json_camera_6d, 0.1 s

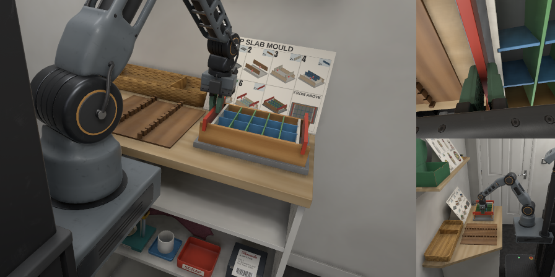R 24 -97 893, -11 88 46, 95 23 -22, 9. Base. Camera 415, 11 -88 -46
{"arm": {"position": [0.024, -0.097, 0.893], "rotation": [0.301, -0.409, 0.861, 0.948, 0.229, -0.222], "gripper": 0.009}, "base": [0.000, 0.000, 0.000]}

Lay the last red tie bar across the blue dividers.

{"arm": {"position": [0.023, -0.096, 0.893], "rotation": [0.301, -0.410, 0.861, 0.948, 0.229, -0.223], "gripper": 0.024}, "base": [0.000, 0.000, -0.001]}
